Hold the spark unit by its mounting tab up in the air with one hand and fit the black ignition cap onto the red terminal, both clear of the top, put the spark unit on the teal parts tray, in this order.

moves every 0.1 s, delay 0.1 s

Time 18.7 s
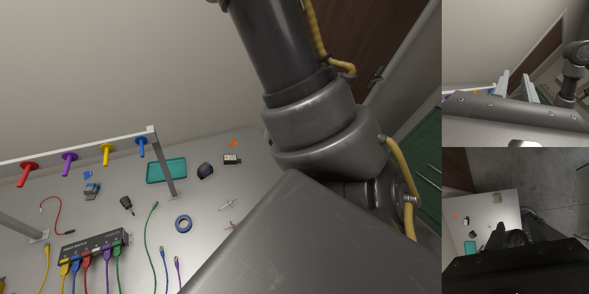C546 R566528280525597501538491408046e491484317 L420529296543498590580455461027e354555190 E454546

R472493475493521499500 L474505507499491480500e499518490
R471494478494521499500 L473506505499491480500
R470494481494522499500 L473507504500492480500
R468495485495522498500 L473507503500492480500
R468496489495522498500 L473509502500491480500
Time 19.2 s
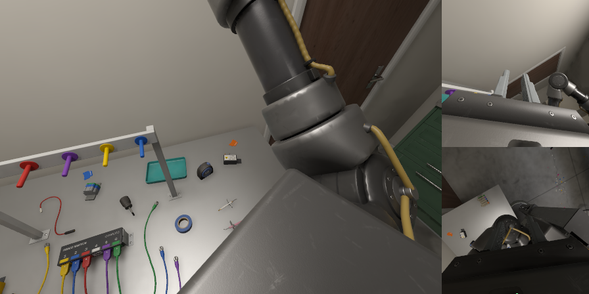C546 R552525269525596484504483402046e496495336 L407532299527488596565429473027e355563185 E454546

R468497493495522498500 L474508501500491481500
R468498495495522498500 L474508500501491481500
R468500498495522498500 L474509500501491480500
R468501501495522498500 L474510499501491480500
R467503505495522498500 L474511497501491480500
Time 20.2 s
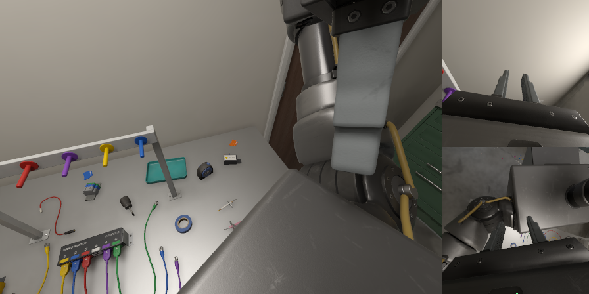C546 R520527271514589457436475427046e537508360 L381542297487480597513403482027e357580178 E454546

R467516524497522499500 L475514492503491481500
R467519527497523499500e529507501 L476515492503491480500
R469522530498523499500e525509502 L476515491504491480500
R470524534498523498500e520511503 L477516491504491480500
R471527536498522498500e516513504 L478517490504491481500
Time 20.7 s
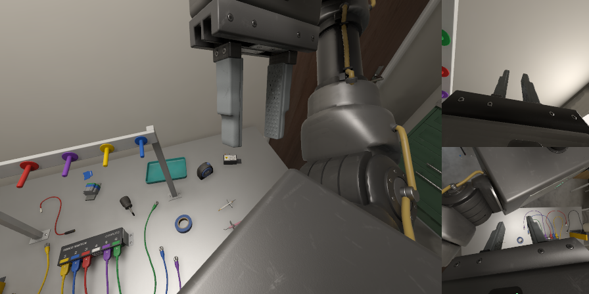C546 R505537284501587450413475456046e550511362 L369549293467483593484404476027e359586176 E454546

R472530538499522498500 L478517489504491481500
R475534540499522499500 L479518488504491481500
R477537542500522499500e516519505 L480518487504490481500
R480540544500523499500e517521505 L482519487505490481500
R483542545501523498500e517521505 L483520487505490481500
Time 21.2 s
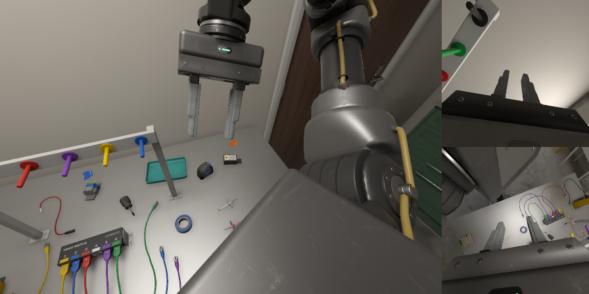C546 R493552302486585450403479490046e557520364 L359557287448490585459416465027e362591173 E454546

R486545545501523498500 L483521486505490482500
R489547544501522498500 L484521485505490482500
R492549544502522498500 L485523485505490481500
R496549544503522498500 L487523485505490481500
R499550543503523498500 L489523484505490481500
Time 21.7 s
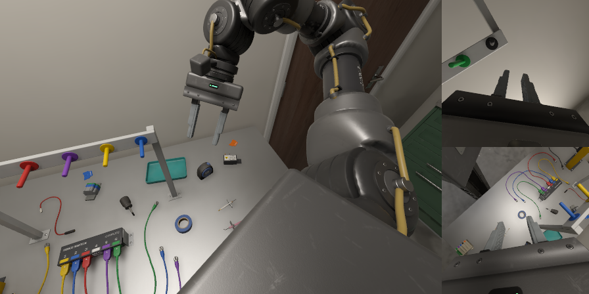C546 R487575323473587458405483525046e564532367 L351568280434502575442435451027e365599173 E454546

R502550542503522498500 L491523485505490482500e523540514
R504545536503519498500 L494520488505492485500e546569532
R506539531504516498500 L495519490504493486500e566585546
R506534528504515498500 L493518488503492487500e565567543
R509539531504517497500 L492523486503491486500e548542529
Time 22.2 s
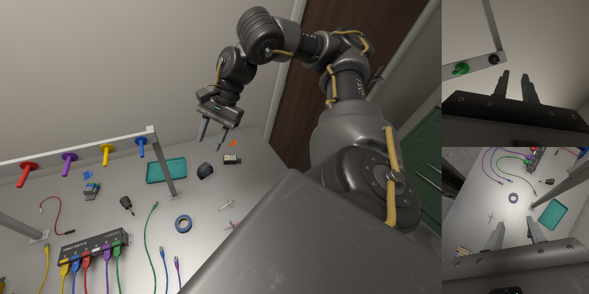C546 R489596340466590471416485553046e572544367 L349578275427515567434457438027e381622182 E454546

R512545535504520497500 L493527485504490484500e526520513
R516550538505521496500 L496531488505490482500
R518550539505521495500 L498532492505490481500
R521550539505522494500 L500535496504490481500
R523550539505522494500 L501536498504490481500
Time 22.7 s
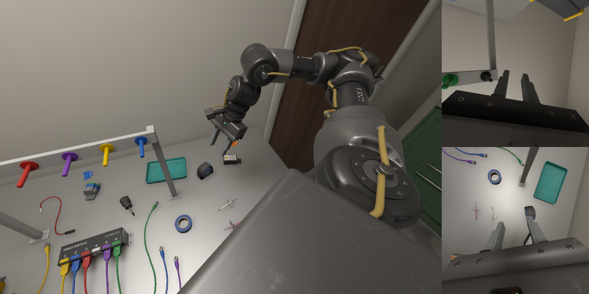C546 R495619357466593488436486576046e579552365 L346592269424532556436480425027e395634190 E454546

R524549537505521494500 L502533499504491483500
R525548536506521494500 L502529499503492485500
R524542532505519494500 L502521499502494490500
R521536527505516495500 L501512500501496494500
R514525519503511497500 L500506500
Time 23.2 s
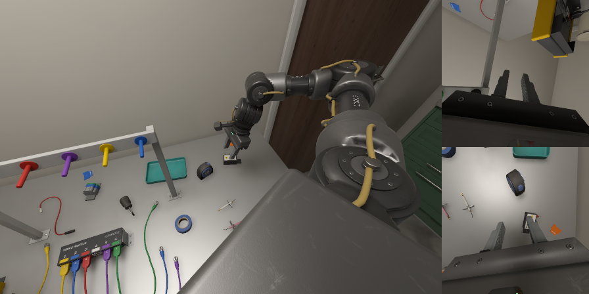C546 R507641374475597505462485592046e582559363 L347606269426547548445499417027e398636190 E454546

R508515511502507498500
R503506505
hold
R500500501501501500500
R500499500
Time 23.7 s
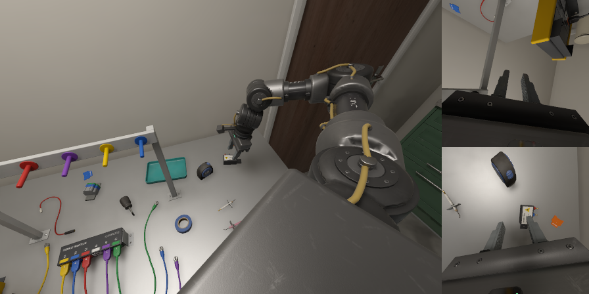C546 R510647378478597509470484594046e582561363 L347607269427548548445500416027e398636190 E454546

hold
hold
hold
R502502502500501500500 L503511506501499495500
R504505504500502499500 L506524513503497490500
R505509506501503498500 L510538522504496485500
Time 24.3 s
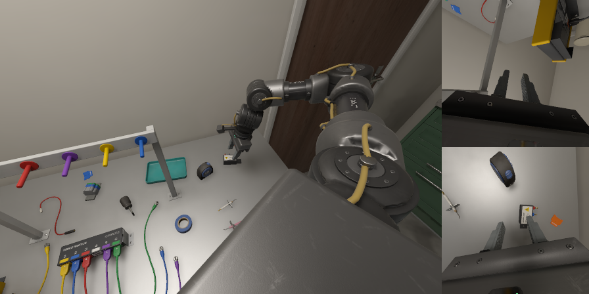C546 R510647379478597510471483594046e583561363 L348609270428551548446502416027e398636191 E454546

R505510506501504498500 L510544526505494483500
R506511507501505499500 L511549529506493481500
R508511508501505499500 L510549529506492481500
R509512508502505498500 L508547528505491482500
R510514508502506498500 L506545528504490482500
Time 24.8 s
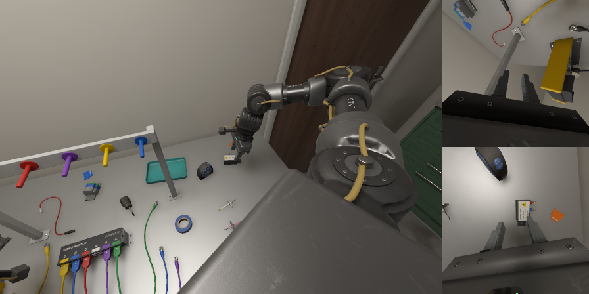C546 R513652382481597513478483596046e582563363 L352631283440566545460524412027e403639196 E454546

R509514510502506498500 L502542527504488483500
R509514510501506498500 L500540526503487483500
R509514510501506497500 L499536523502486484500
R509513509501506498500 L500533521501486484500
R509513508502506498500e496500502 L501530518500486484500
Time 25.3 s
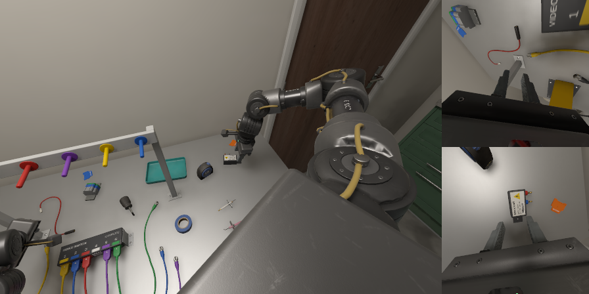C546 R518659386487598517487481597046e581565363 L353651295452579537488536408027e407638208 E454546

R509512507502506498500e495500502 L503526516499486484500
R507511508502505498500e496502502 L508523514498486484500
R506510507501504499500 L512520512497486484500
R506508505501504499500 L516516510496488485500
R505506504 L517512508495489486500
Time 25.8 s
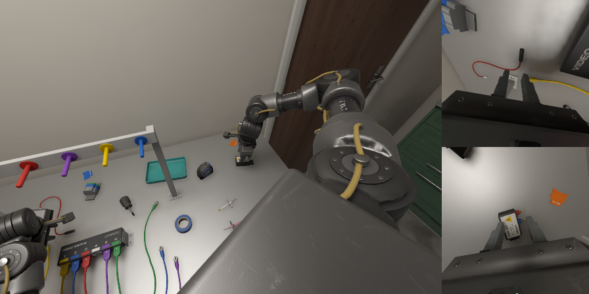C546 R521664390491598520494479598046e579566364 L355662302466590527517534407027e411635223 E454546

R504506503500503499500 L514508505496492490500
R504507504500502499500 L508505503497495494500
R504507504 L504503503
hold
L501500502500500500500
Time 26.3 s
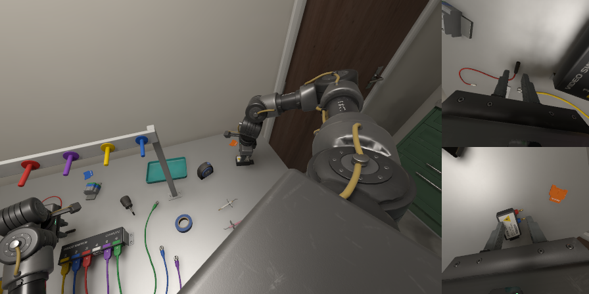C546 R522665392493598520498480598046e579566365 L361666306477596518533525409027e413631231 E454546

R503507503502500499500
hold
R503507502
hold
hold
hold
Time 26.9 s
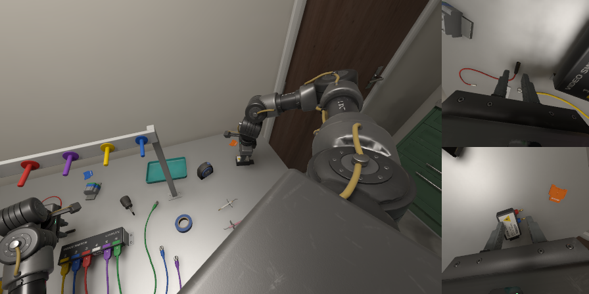C546 R522665392493598520498479598046e579566365 L361666305477596518533525409027e413631231 E454546

L501500503
hold
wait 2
R504497501500500500500 L500502502496500498500
R508488500499499499500 L499505502492500497500
R520487499496498498500 L498506503489500496500
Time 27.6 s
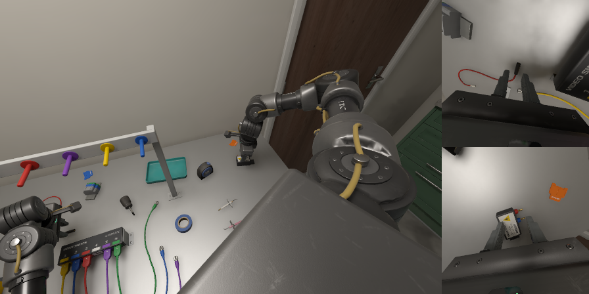C546 R523665392493598520498480598046e579566365 L361667306478596517533524409027e412631232 E454546

R533495496493497497500 L498508501487499495500
R533509494490497497500 L498506500488499495500
R525520495489497498500 L499506501490500496500
R510526497490498498500 L499507500493500498500
R502526498492499499500 L499509501496500499500
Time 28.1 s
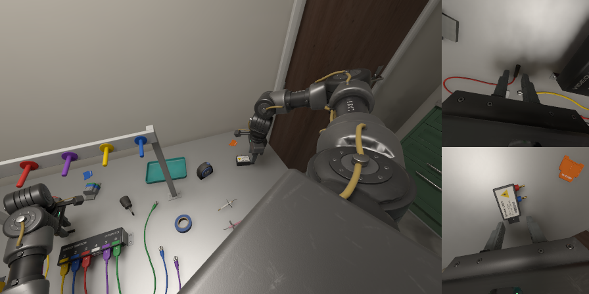C546 R534665390496600508494492599046e584565362 L360670306485599498534504406027e407621241 E454546

R497520498495500500500 L499509500
R500514498 L500509500
R500507499
hold
L500501500
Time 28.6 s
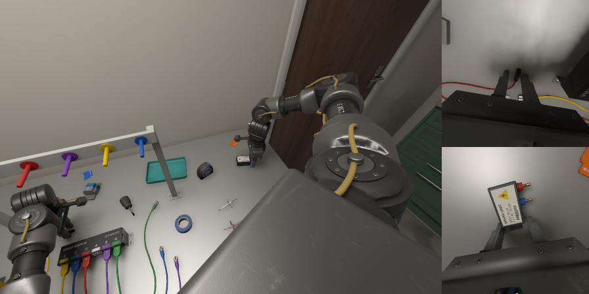C546 R535674389497600500493500600046e580569364 L360674306486599495534500406027e407619242 E454546

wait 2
R502501500500499500500 L500501498
R503501499 L499502497
hold
R503501499500499499500
hold
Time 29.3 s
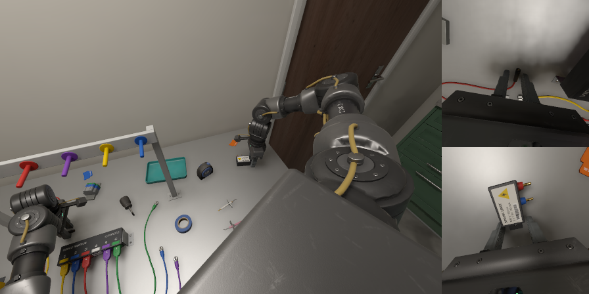C546 R535674389496600499492500600046e580568364 L360674306486599495534500406027e407620242 E454546

R501501500500499499460 L499502499499500500474
R501501500500500500460
R501501500500500500460
R500501500500500500465 L500502498
hold
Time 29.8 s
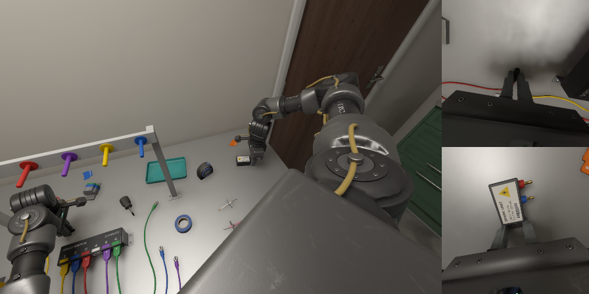C546 R536674389497600499491500600028e580568364 L360674306486599495534500406009e407619242 E454546

L500502499500500500500
hold
hold
R498488499 L501493500501501501500
R496475497500498501500 L502484502504501503500
R489465492501495502500 L503477505509503507500
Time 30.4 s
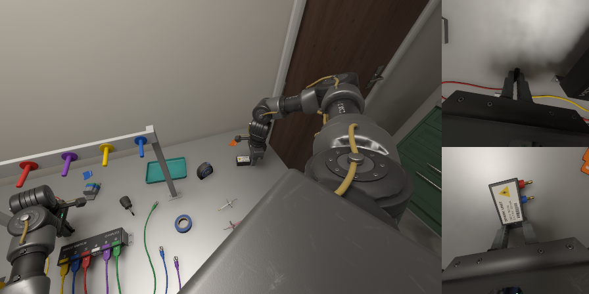C546 R536673388497600499491500600028e580568363 L360673305486599495534500406009e407620241 E454546

R485466486500491503500 L506478505513504510500
R481469482500489504500 L510482505516506511500
R479472481499488504500 L512484507517506511500
R476474479500487504500 L515485508517507511500
R474475476500485504500 L518483507517507511500
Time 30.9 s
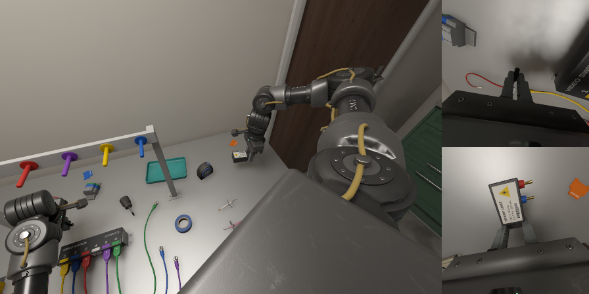C546 R529658382492600499477499597028e585563362 L363664308472594517525525406009e411630231 E454546

R470475471500482505500e494492504 L524480505518508509500
R467476467499481505500 L528476502517508508500
R464478465498480506500 L533472500516508506500
R463481464498479506500 L536470497514508505500
R463484464498479506500 L539468495513508504500
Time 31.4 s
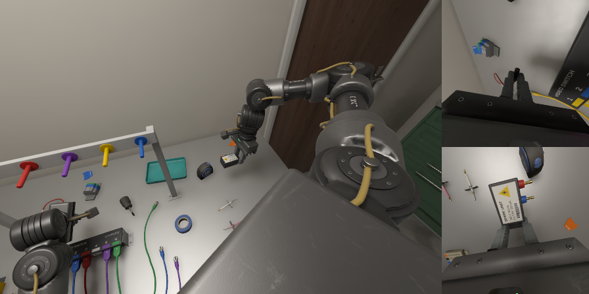C546 R514647368485599496450497587028e581560364 L375653310463580546509552415009e418640217 E454546

R464484463498479505500 L542467493512509503500
R466484463498480505500 L544465492510509502500
R467483463498480505500e472495510 L547463492509509501500e518507492
R470484464497481505500e472494509 L550462494508509500500e515505498
R473484467497482504500 L551464497507510499500e518503505
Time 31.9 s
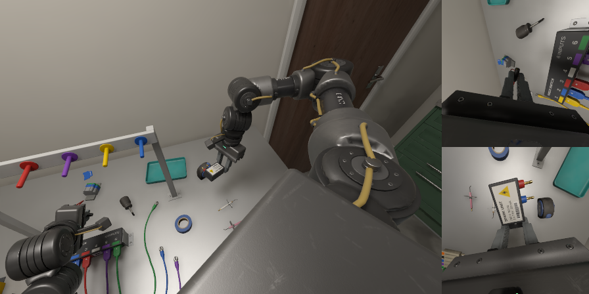C546 R497639351480597487424493565028e570560369 L396637307467568565494568427009e424645209 E454546

R476485469496483504500 L555466502506511498500e516501513
R478485471497484503500 L557468507505510498500e511497518
R481486473497485503500 L558472511503510498500e511495524
R483486475497486503500 L558477514501510498500e512493527
R485487476496487503500 L560482515500510497500e513492528
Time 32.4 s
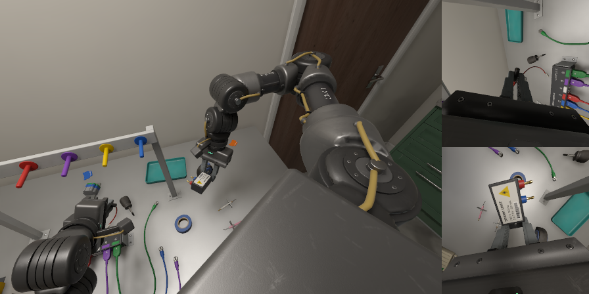C546 R486631336480595477409491541028e556557372 L422621308480562576485575435009e430644214 E454546

R487487478497488502500 L561486515500509497500
R489488482497490502500 L558489513500508498500e500489526
R491490485498491502500 L551493510499507498500e497489523
R493493490498494502500 L540497505e498491518
R496496493499496501500 L530499502499503499500
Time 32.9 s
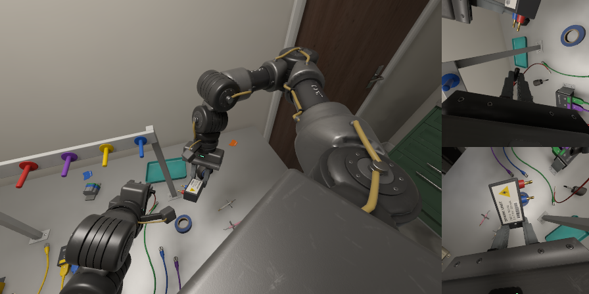C546 R480626326481593468404489524028e548555373 L449614314493562578478575438009e431639227 E454546

R499498497 L523499499
L518500498
L510501498
hold
L500500499
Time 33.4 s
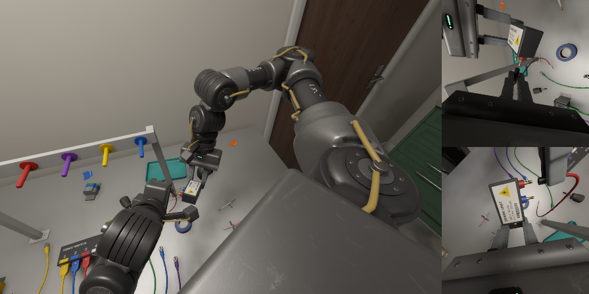C546 R479625324482593467403488520028e546554373 L460614315495563578477575438009e430637232 E454546

hold
hold
L500500500
hold
hold
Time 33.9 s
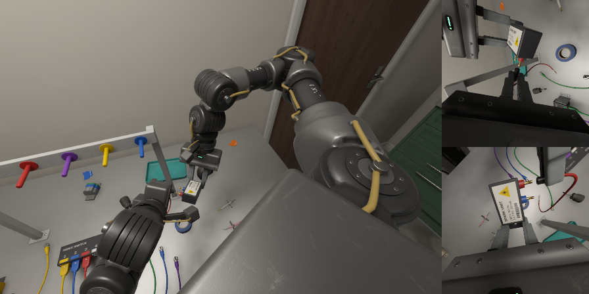C546 R479625324482593467403488521028e546554373 L460614314495563578477575438009e430637231 E454546

hold
hold
L500500498
hold
hold
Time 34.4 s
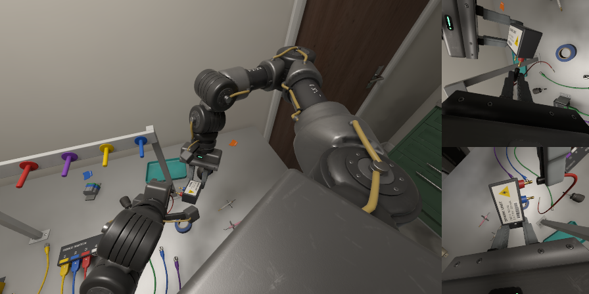C546 R479625324482593467403488521028e546554373 L460614314495563578477575438009e430637231 E454546

hold
hold
hold
hold
Le496498501
